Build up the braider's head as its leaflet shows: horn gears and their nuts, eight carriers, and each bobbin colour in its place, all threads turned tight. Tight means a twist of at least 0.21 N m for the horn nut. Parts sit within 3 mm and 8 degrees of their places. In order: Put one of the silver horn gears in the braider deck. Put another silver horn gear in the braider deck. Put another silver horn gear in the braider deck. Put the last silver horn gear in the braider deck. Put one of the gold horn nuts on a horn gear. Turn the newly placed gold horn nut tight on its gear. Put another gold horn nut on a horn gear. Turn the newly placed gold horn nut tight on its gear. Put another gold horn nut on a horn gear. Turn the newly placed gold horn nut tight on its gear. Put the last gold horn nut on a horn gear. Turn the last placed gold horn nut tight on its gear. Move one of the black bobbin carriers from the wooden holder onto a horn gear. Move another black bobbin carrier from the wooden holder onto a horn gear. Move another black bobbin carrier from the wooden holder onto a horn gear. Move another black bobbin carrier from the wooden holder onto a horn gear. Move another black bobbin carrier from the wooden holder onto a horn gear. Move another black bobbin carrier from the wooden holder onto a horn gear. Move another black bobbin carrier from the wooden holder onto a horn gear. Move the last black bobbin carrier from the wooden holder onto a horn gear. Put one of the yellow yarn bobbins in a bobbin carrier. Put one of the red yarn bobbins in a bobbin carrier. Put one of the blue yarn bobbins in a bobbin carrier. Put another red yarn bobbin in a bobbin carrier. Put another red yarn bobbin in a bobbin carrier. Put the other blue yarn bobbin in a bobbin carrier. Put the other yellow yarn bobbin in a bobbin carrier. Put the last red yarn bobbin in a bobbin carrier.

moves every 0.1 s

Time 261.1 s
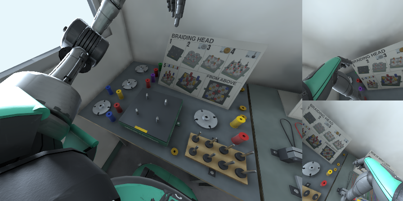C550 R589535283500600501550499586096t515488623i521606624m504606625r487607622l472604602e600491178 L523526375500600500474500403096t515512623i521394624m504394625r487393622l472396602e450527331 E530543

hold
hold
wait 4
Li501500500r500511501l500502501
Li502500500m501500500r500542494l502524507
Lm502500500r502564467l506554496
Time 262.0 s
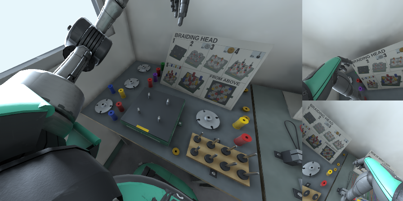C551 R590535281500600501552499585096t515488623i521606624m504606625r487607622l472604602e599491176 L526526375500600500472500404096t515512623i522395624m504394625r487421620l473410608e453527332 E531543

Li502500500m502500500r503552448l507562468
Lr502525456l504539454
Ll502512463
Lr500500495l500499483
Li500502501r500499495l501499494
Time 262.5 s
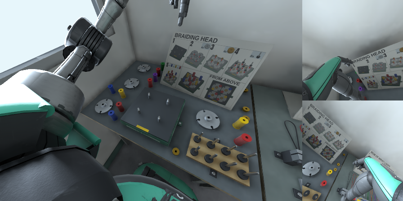C551 R590535281500600501552499585096t515488623i521606624m504606625r487607622l472604602e599491176 L526526375500600500472500404096t515512623i524395624m506394625r490461570l478461561e453527332 E531543

L494505501500499500500t500494501i500509501m500506500
L485514502500497500500t500489501i500514501m500512500
L474525505500495500500t500489501i500512500m500512500
L466532506500492500500t500487500i500510499m500512500
L461537507499490500500t500487500i500511500m500512500
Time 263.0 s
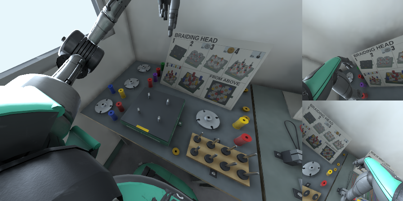C551 R590535281500600501552499585096t515488623i521606624m504606625r487607622l472604602e599491176 L515536377500600501480501402072t515497624i524412625m506409625r490460567l479461559e444533332 E531543

L460538507499488500500t500487500i500512500m500512500
L460538507499487500500t500487500i500513500m500512500
L461538507500486500500t500489500i500505500m500512500
L461538507500485500500t500496500i500505500m500505500
L461538507500485500500t500498500m500504500e468508487
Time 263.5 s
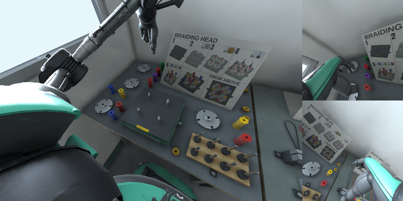C551 R590535281500600501552499585096t515488623i521606624m504606625r487607622l472604602e599491176 L495556381501600501504500400042t515482624i524425625m506425625r490460567l479461559e425543327 E531543

L460537507499485501500t500502500i500501500m500501500e469505486
L460538507499484501500t500494499i500502499m500504499r500500499l500500499e472503486
L461538507500485500500t500498500i500501500m500501500l500501500e474504485
L461538506500485500500t500495500i500503500m500502500
L460538506500486500500t501491499i499505500m500505499r500500497l500500498
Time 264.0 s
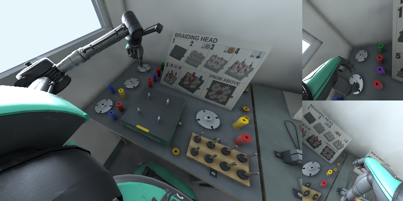C551 R590535281500600501552499585096t515488623i521606624m504606625r487607622l472604602e599491176 L476575384500600500530500405035t515479624i524428625m506428625r490460566l479461559e411545320 E531543

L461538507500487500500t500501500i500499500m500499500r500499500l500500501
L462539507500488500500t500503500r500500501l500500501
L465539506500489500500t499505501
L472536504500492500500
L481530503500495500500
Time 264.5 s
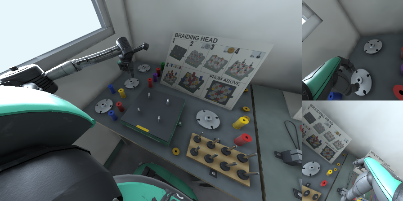C551 R590535281500600501552499585096t515488623i521606624m504606625r487607622l472604602e599491176 L459594388501600500546500411038t515480625i524427625m506426625r490460566l478461560e402545313 E531543

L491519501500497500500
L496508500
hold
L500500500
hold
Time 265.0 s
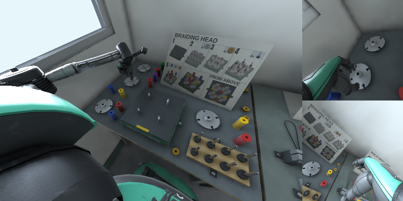C551 R590535281500600501552499585096t515488623i521606624m504606625r487607622l472604602e599491176 L457597388501600500548500412038t515480625i524427625m506426625r490460566l478461560e401546313 E531543

hold
L500499500
hold
L499498503
L497495514
